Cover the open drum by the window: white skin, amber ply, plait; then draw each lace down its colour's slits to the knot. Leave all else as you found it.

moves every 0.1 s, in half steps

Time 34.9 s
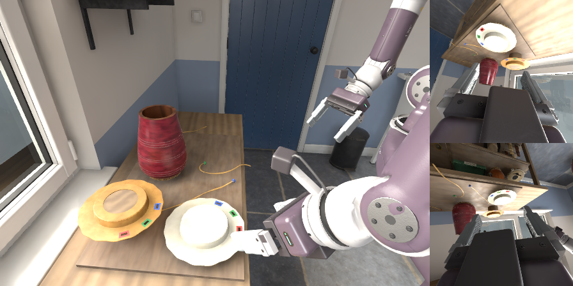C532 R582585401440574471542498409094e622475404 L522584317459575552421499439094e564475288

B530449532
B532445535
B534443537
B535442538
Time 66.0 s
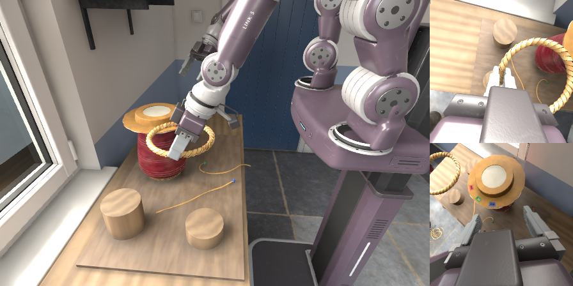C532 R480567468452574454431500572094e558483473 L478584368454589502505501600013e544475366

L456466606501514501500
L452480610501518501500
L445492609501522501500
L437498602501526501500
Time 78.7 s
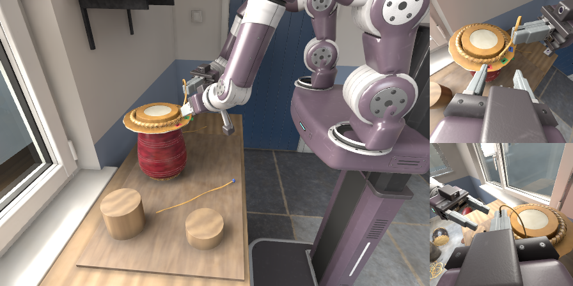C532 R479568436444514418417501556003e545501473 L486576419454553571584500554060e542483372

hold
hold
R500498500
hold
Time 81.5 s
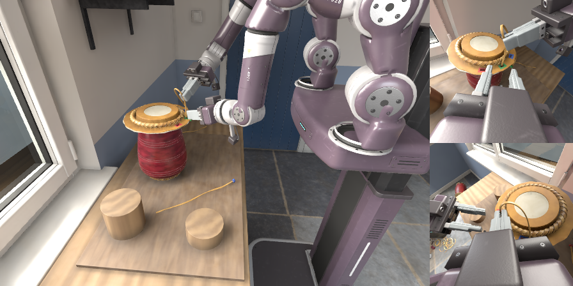C532 R476575436453549427419508558003e546493469 L487583427434530569573502569040e536499382

R506522497 L503576554526464537500
R503520497 L496564531524466533500
R503518497 L486542506524470524488e502612566
R504512496 L472520501516480515500
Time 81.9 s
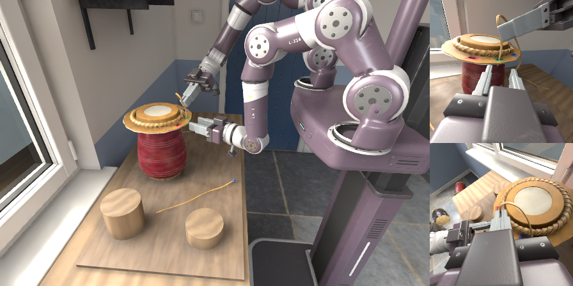C532 R477580436453549427419508558003e545496469 L485597434415501553553502585036e535528403

L461504508509490508500
L458494516
L466496517
L479496511
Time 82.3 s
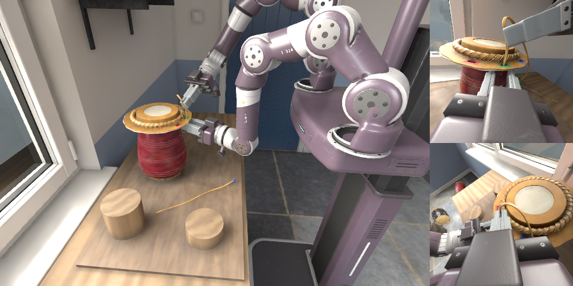C532 R477581435453549427419508558003e545497469 L476597437413496549549500587028e533532404

hold
hold
hold
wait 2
R503498497 L503498497
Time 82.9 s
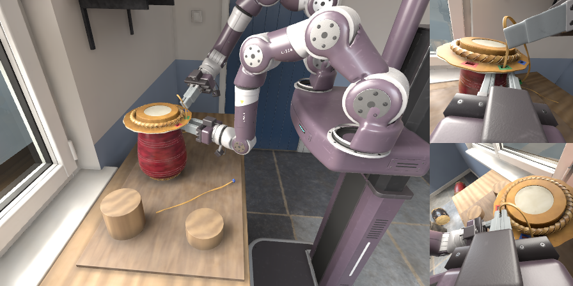C532 R477581435453549427419508558003e545497469 L475597438413496549549500587028e532532404

hold
hold
hold
L501498499500498500472
hold
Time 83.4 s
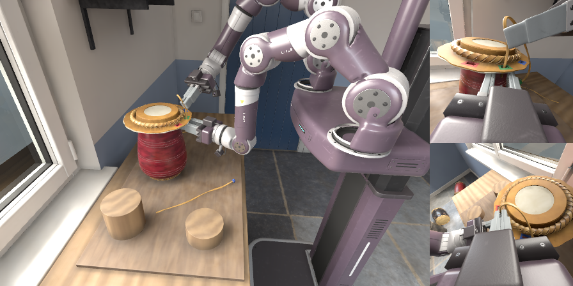C532 R477581435453549427419508558003e545497469 L475597438413497549549500587028e533531404

hold
hold
hold
hold
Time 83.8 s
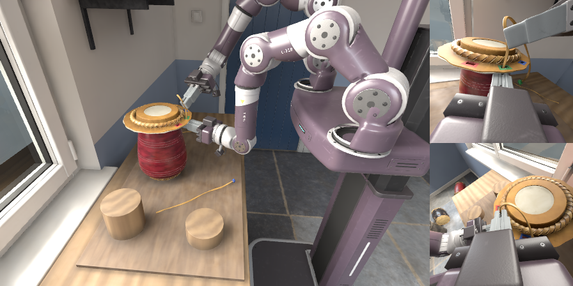C532 R477581435453549427419508558003e545497469 L475597438413497548548500587002e533531404

hold
hold
hold
hold
R501498499500500500513
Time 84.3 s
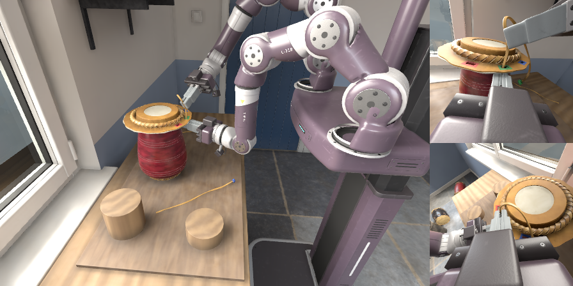C532 R477581435453549427419508558003e545497469 L475597438413497548548500587002e533531404

hold
hold
R503498497
R507490504 L508508497500502500500
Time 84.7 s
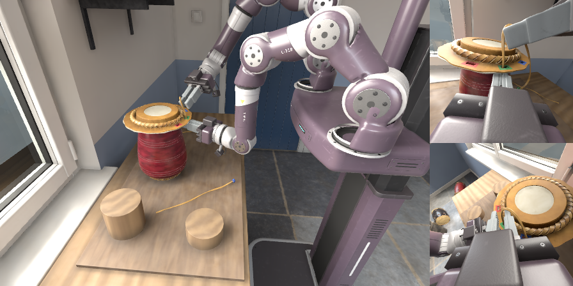C532 R477581435453549427419508558016e545497469 L475597438413497548548500587002e533531404

R515476519 L519526490499504499500
R520464537500498500500 L536542484494510495500
R523458553499494501500 L555550477488522489500
R511472566499488504540 L571554472484532485500
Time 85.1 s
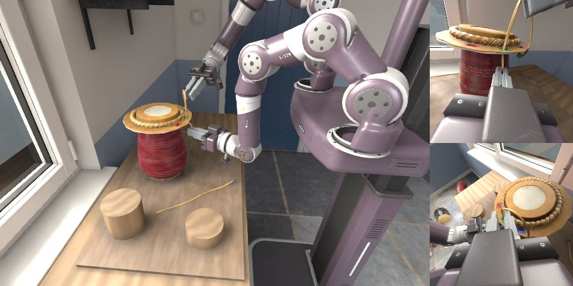C532 R481574443454549426418508556016e549493473 L482605435417503556556502583002e531536402

R490498577497480506540 L578554468481538483500
R477512582499470507540 L582556466479540481500
R476510583503464511512 L585558466476542481500
R487506574508468510500 L586556464478542483500
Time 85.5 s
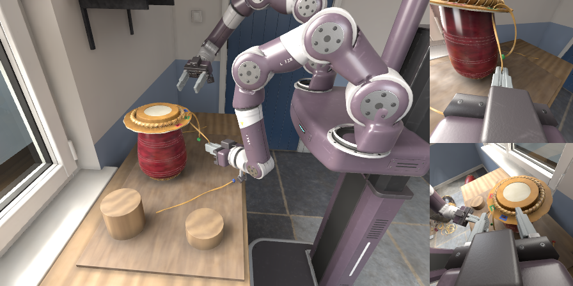C532 R478575459465547419409504541061e541501485 L497617429434521572575505566002e526537388

R503504556511478502500 L587556463479542481500
R510500533513488498500 L589556461478542480500
L587554460476540481500
L575548465481532485500
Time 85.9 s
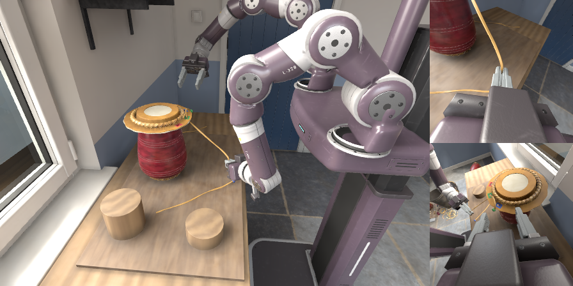C532 R478576470477553418404500528060e539504489 L518631420465543583593502537002e522539373

L557538473488522489500
R500500500 L544530481494512495500
L535526485
L523518489499502499500
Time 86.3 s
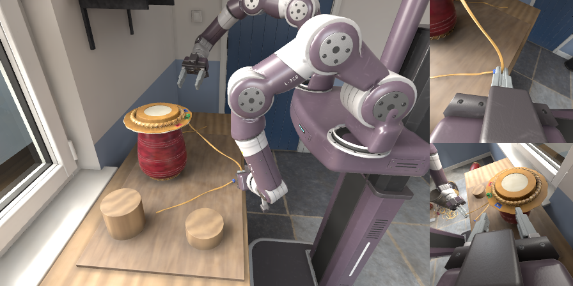C532 R477576470477553418404500528060e539505489 L528638415476549584596500528002e521545366

L512506495
L504500498500500500528
hold
hold
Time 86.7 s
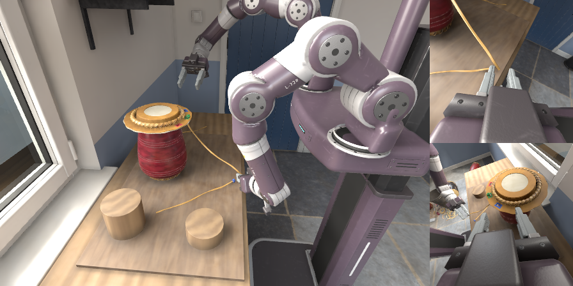C532 R477576470476553419404500528060e539504489 L529639414477550584596499527030e522546366

hold
hold
hold
hold
